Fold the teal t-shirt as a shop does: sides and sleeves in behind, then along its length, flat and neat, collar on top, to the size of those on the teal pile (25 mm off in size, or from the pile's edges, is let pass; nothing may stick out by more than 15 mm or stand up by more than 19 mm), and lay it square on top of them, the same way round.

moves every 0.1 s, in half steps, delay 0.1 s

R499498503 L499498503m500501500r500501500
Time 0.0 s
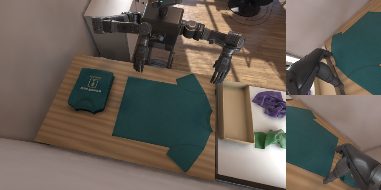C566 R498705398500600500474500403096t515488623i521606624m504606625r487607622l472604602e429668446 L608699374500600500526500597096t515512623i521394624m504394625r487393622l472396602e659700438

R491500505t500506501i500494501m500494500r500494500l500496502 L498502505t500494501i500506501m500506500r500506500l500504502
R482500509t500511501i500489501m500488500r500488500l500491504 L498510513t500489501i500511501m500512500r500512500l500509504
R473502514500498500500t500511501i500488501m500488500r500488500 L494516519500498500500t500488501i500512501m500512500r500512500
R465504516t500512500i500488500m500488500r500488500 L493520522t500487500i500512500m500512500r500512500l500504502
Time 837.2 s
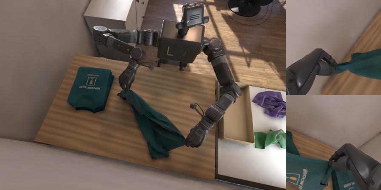C566 R474703349485595474450470419000t515540625i522552626m502547625r487547622l472549610e431673429 L560713275483596477559529575000t515459625i521445626m504446626r487453621l472451609e635710349

R494474485495496503500 L527452504496494505500
R494472485493496504500e504490503 L527450504494494506500
R494472485493496504500 L527450504492494506500
R494472485493496504500 L530450505491492505500
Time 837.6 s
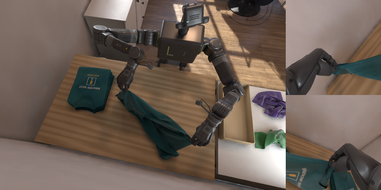C566 R473698345483594470453465419000t515540625i522552626m502547625r487547622l472549610e431672430 L566703275480594472554534577000t515459625i521445626m504446626r487453621l472451609e639708350

R495470482493494504500 L528450506489492506500
R494470480493494504500 L531446506489492506500
R494470480491494505500 L531446506489492506500
R494468480491494505500 L532444508489492506500
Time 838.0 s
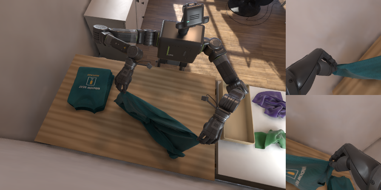C566 R471692340482592464458460419000t515540625i522552626m502547625r487547622l472549610e431672430 L572692275478591464548542577000t515459625i521445626m504446626r487453621l472451609e643705351

R491466480490494503500 L532444508489492506500
R493466479490494503500 L532442508488492507500
R493468479493494504500 L532444508488492507500
R493466479493494504500 L532444508489492506500
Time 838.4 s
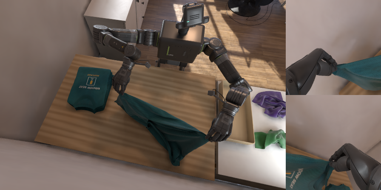C566 R469685335481589458462454420000t515540625i522552626m502547625r487547622l472549610e431672430 L578680276476586455542551576000t515459625i521445626m504446626r487453621l472451609e647702352

R495464478490494503500 L530444509489492506500
R494466476490496503500 L527442508489492506500e514480506
R492466477491496505500e504488495 L527442508488492507500e514478506
R493464479491494505500 L524444507488492507500
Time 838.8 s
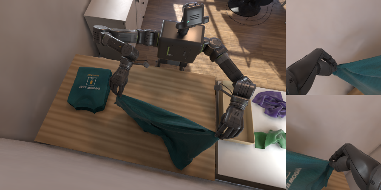C566 R468679329481586452467449421000t515540625i522552626m502547625r487547622l472549610e432671429 L584668277476581447535558573000t515458625i521445626m504446626r487453621l472451609e650699353

R493464479491494505500 L524444507488492507500
R494468480493494504500 L523448506489494506500
R494466480492494502500 L521448505489494506500
R494466480490494503500 L519448506488494504500
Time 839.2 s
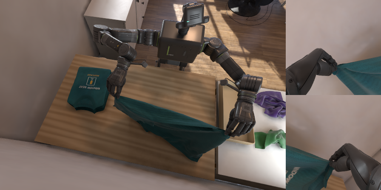C566 R466671324481582447472443423000t515540625i522552626m502547625r487547622l472549610e433669428 L589657278475575439528566570000t515458625i521445627m504446626r487453621l472451609e652695354

R494466480490494503500 L517446507490494503500
R495464482492494502500 L517448507490494503500
R495464482492494502500 L516448505490494503500
R495466482490494503500 L518452504490494503500
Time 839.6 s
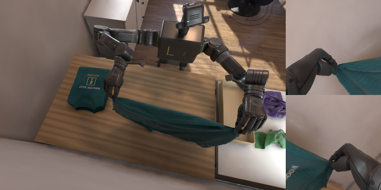C566 R465663319482578440477438425000t515540625i522552626m502547625r487547622l472549610e434668426 L593644278476569432523572565000t515458625i521445627m504446626r487453621l472451609e651690354

R497466481490494503500 L516450505488494504500
R497464481492492502500 L516450505488496504500
R497464481492492502500e506490494 L515450503490496503500
R495464482489494501500 L514452504490494503500
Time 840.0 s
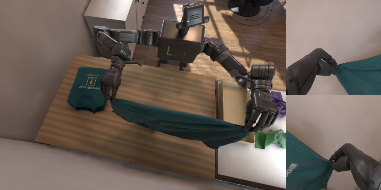C566 R464657314484575435481433428000t515540624i522552626m502547625r487547622l472549610e434668424 L596635278477564427519577561000t515458625i521445627m504446626r487453621l472451609e651687354

R495464482489494501500 L512452505488494504500
R496464484492494502500 L512452505488494504500
R498464483492494502500 L511452503490494503500
R498464483490494503500 L511452503490494503500
